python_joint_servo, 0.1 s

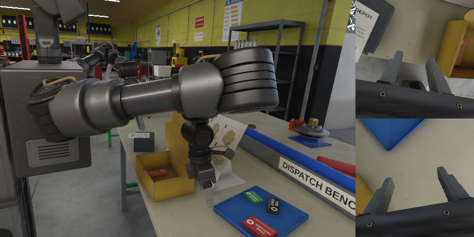R joints 111 43 -121 133 -68 -12 12, 444 -291 913, 22 -2 -98, -27 -96 -4, 73. L joints 120 49 -121 141 -58 -5 -4, 411 249 962, 20 -21 -96, -5 -98 21, 40. Torso joints 705. Base. Camera 78 -797 1327, 44 86 -28, 90 -44 5
right.servo_j([1.941, 0.744, -2.119, 2.316, -1.184, -0.210, 0.205])
right.gripper.move(0.073)
left.servo_j([2.086, 0.855, -2.108, 2.453, -1.009, -0.089, -0.069])
left.gripper.move(0.040)
torso.move(0.705)
base.move(0.000, 0.000, 0.000)

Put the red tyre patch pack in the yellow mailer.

right.servo_j([1.912, 0.774, -2.121, 2.120, -1.180, -0.122, 0.258])
left.servo_j([2.086, 0.854, -2.108, 2.453, -1.009, -0.089, -0.068])
